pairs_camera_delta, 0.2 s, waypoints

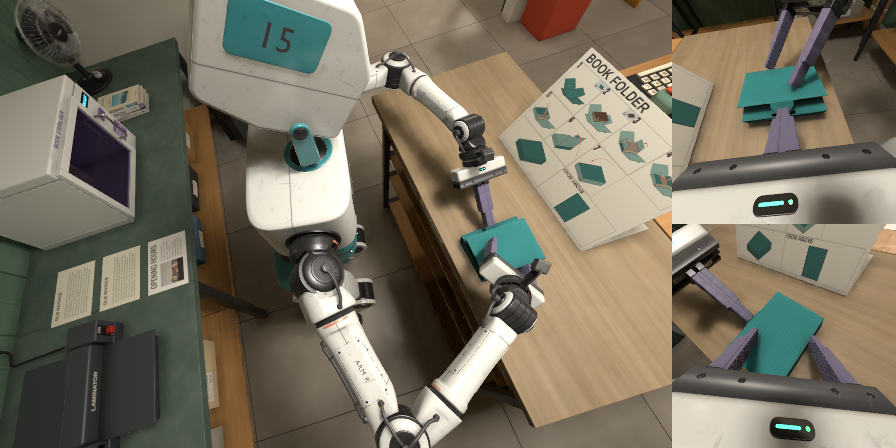R 448 81 773, 46 -33 83, 74 65 -15, 95. L 421 -8 825, 33 91 25, -94 34 -1, 0. Base. Camera 1746, -14 -41 -90

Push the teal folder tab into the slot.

R: position x=-2 y=-1 z=+3 rotation rx=-1.8 ry=+1.1 rz=-0.6 grip=-1 | L: position x=+3 y=+9 z=+6 rotation rx=+0.0 ry=+0.3 rz=+0.4 | base forward=+0 left=+0 turn_left=+0.0
